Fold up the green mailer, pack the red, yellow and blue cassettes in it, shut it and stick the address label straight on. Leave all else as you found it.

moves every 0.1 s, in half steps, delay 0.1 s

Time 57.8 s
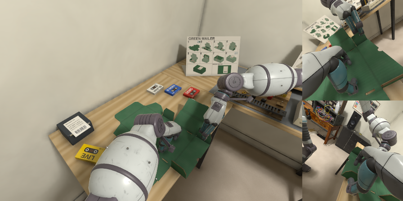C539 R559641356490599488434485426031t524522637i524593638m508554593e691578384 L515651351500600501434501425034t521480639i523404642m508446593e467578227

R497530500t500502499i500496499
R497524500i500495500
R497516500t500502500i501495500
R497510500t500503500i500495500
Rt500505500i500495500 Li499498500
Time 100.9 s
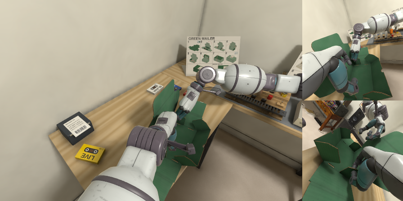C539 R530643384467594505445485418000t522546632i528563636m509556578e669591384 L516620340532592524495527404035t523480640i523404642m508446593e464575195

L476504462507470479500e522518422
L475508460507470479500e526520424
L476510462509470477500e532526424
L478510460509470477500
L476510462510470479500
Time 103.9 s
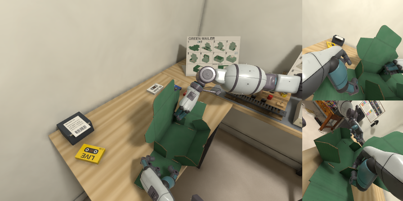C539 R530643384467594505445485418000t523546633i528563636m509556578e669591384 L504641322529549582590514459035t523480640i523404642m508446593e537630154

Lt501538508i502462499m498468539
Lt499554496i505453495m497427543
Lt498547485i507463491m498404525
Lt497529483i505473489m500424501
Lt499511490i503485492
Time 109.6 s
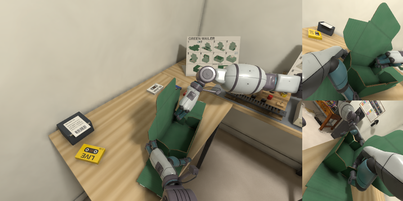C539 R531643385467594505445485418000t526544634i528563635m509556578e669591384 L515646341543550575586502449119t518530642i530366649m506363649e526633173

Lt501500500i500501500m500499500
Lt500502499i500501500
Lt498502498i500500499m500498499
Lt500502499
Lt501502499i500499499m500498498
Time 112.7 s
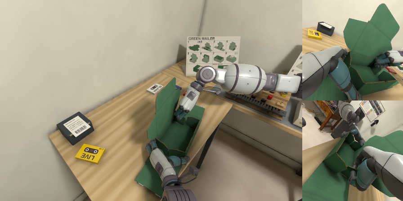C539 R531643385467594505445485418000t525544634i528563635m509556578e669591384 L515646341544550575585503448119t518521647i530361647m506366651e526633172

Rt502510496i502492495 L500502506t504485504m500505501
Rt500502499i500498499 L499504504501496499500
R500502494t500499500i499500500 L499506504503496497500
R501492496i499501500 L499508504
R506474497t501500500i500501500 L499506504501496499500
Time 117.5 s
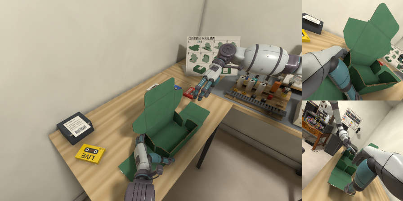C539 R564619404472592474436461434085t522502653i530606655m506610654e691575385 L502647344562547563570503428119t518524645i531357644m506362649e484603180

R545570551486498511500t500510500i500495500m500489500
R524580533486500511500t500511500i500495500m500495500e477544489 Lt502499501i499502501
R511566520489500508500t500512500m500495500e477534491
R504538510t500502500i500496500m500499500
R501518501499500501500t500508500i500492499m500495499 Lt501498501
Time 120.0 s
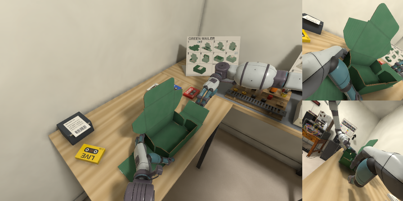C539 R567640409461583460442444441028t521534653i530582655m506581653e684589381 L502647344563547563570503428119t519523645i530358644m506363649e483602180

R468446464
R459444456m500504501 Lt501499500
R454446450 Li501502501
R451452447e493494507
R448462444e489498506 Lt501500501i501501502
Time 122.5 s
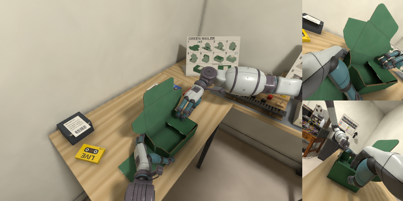C539 R536636380465586463440449438031t522533653i530583654m506584655e673594381 L502647344562546563570503428119t519523645i530357644m506362649e484603180

hold
Ri500499500 Lt501499501
R497510500509500492500 L499500501t505501498i501501499m500498498
R492518497519500482500 L499500504t497500498
R489526497526500475500m501497499 Lt499500498i500500499m500498498
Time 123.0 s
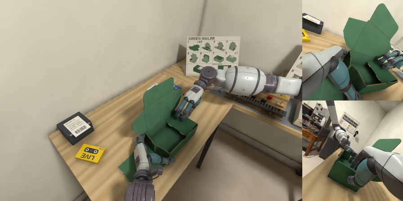C539 R536637380468589466438454436031t522533653i530584654m505584655e672594382 L502647344562547563570503428119t521525644i531358644m506362649e484603180

R489530497529500472500 Lt495498500
R490528496530500473500
R490524496530500473500e470472521 Li500500501
R493520496528502475500m500499500 L499500499i500500501
R494516497524502476500 Lt499499500
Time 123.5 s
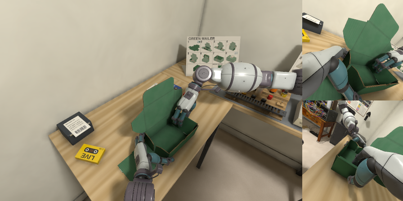C539 R534644379491599490431487429030t522533653i530583654m506582654e665588387 L502647345563547563570502428119t517523644i530355643m506360647e483603180

R497514497516500485500i500499501 Lt500498500i500501500
Rm500500501
R501500501501500499500 Lt501498501
Lt501498501
Ri500499499 Li500502501
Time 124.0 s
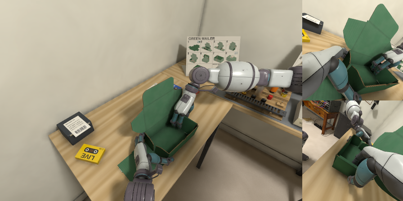C539 R534646379500600500430500428030t522533653i530583655m506583655e661585389 L502647345562547563570503428119t518522644i530355642m506360647e484603180

R500502500 Lm500500501
Rm500500499 Lt499498501
L499500499t499498500m500501501
Rm500501500 Lt497498500m500501500
Lt496498500
L499500499
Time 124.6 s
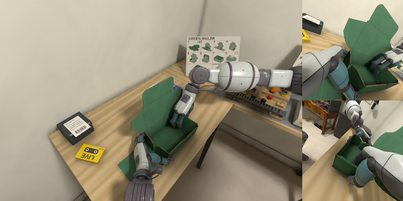C539 R534646379500600500430500428030t522533653i530583655m506583654e661586389 L501647345562547563570503428119t517520644i530355642m506359648e483602180

hold
R501500499t500501501m500497500 Lt500502499i500501501m500499499
R506502497500504500500t500504501i500499500m500494500 Li500498499m500495496
R507502496500506500500t500504500 Li500497499m499493495
R507502499t500506500m500500499 Lt500500499i499496498m499495497
R506500503500502500500t500506499 Lt502502498i499497498
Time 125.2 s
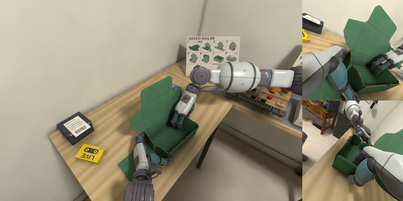C539 R535646379500600500429500430026t522535654i530583655m506580655e662585389 L501647345562547563570502428119t517523643i530352641m506355644e483602180

R504500504 Lt503503499
R504500504t499500500i500499500 Lt503503499
Rt500508498i500493498m500496499 Lt505504499
R503500503t501517495i500487497m500492498 Lt504505500i501501501
Rt503524491i500484495m500491497 Lt504505499i501502501
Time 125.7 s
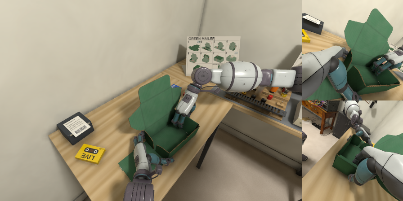C539 R536646380500600500428500430023t521539653i530582655m506582654e663585389 L501647345562547563570503428119t518525643i529349639m505353643e483602180

Rt502519493 Li500503502
Rt502516494i499488496m500494498 Lt501502499i500503502
Rt502515495
Li500502502
Rt503516494
Rt503517494i500488496m501495498 Lt500502500i501503502
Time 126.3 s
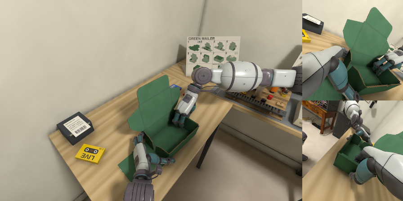C539 R536646380500600500428500430008t521547651i529575653m506576653e664585389 L501647344562547563570503429119t522530642i529350641m505353643e483602180

L503500500
hold
hold
Li501503502
hold
Lt500499500
hold
Lt500498500
Li500503501
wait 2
Lt501500500
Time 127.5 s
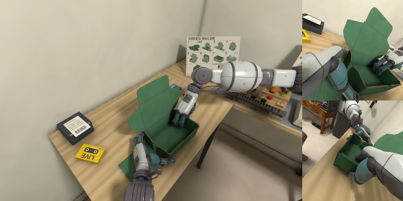C539 R536646380500600500428500430007t522548651i530575653m506576653e664585389 L501647344562547563570503429119t521530642i530352641m505353643e484603179

hold
hold
hold
Li501502501
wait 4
Lt501501500
hold
hold
Li501501500
R499502499 Lt500497502i500501501
R499510499 Lt500494503i500503502m500502501
R499518499 Lt500493503
R499522499 Lt501496502
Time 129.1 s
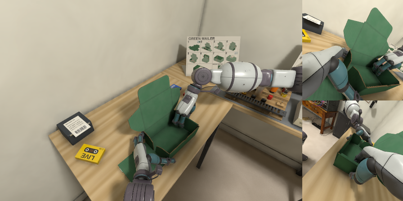C539 R536647380500600500428500430007t522547651i530575653m506575653e664585389 L501647344562547563570503429119t521530642i530351641m505354644e483602180

R500526497 Li500503501
R499530499
R499532499
Lt502499501
R501524499 Lt502499500
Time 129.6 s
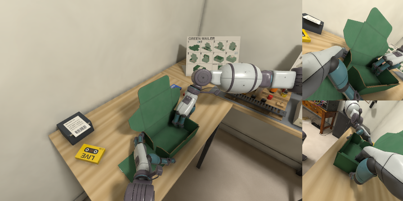C539 R536648380499600500428499431007t522547651i530574652m507574652e663586388 L501647344563546563570503428119t521528643i529351640m505355644e483602180

R501514499 Lm500499499
R501506499
R500498500 Lt501499500
R500494500 Li500504502
R500494497
hold
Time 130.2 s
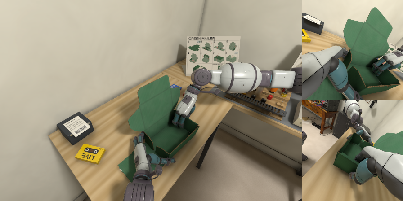C539 R536648380500600500428500430007t522547651i530574653m507575652e663586388 L501647344562547563570503429119t522529642i530352641m505354643e483602180

Rt502519493
R500500500 Li500502502m500501501
Li500501501
Lt500499500i500501500m501500500
Lt500501500i500500499m500499499
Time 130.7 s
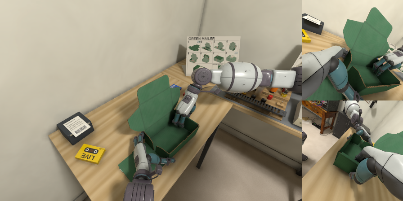C539 R536647380500600500428500430006t522548651i530574653m507575652e664586388 L501647344562547563570503429119t522529642i529352641m505355644e483602180

Lm500498498
Lt500502499i500499499
hold
L500500500t501501499
L500496500494502497500i501500500
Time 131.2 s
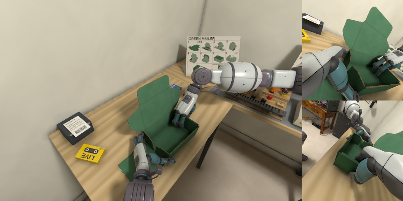C539 R536647380500600500428500430006t522548651i530574653m507575652e664586388 L501647344563547563570503428119t520530641i529351639m506353642e483602180

L500494500490502493500
L500492500490500490500t503501499
L503496500492500491500t504501499
hold
L500496500t505501500
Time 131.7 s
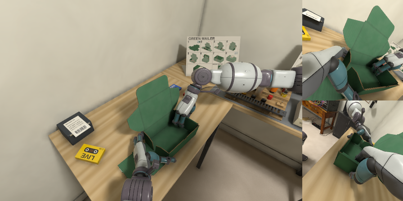C539 R536647380500600499428500430006t522548651i530574653m507575652e664586388 L502646344566547559569494428119t519531641i530350639m506353642e480598181

Lt506501500
Li500501501
Rt502517494i500489497m500495499
Lt502499499
R500504500
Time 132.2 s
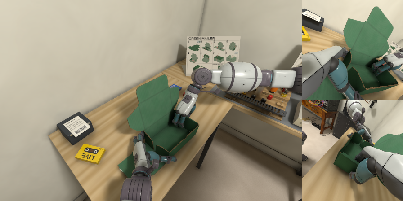C539 R536647380500600499428500430006t522548651i530574653m506575653e664586388 L501645344566547559569494428119t524532641i530351640m506353642e479598181

R500506500t502519493i499488496m500494498 Lt501499500
R500506500 Lt502502499
R500506500 Li499500500
R500506500 Lt500504498
Lt500504497
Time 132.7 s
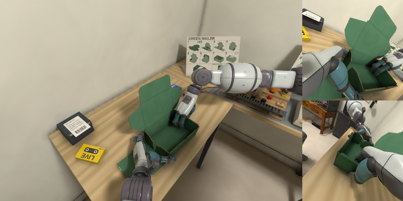C539 R536648380500600499428499430006t522547652i529573653m506574653e664586388 L502645344566547559569494428119t523528642i529351640m506353642e479598181

Lt500505497
hold
Lt499504498i501499499m500499500
R500506500 Lt501501500m500502503
R500508500 Lm500503503
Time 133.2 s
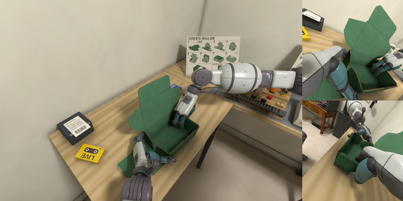C539 R536648380500600500428500430005t522548652i529573653m506573653e664586388 L502645344566547559569494428119t519532641i529350639m506352642e479598181

R500510500 Li501499499m500504503
R500512500 Lt501498501i500499500m500500499
Lt501495502i500502501m500500499
R500514500
R500516500 Lt501496502
R500518500 Li500502501m500501501
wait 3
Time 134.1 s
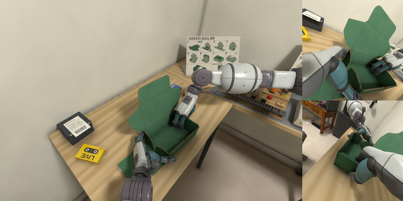C539 R536648380499600500428499430005t522548652i529573653m506573653e664586388 L502645344566547559569494428119t520529642i530350639m506355645e479597181

R500522500
R500526500
R500530500
R500532500
R500534500
hold
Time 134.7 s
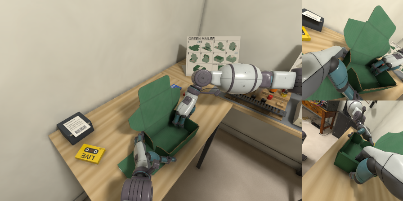C539 R536649380499600500428499431005t522548652i529573653m506573652e663587388 L502645344566547559569494428119t520529642i530350639m506355645e479597181

hold
hold
R501518501
R501512501
R500506500e499494504
R500502500
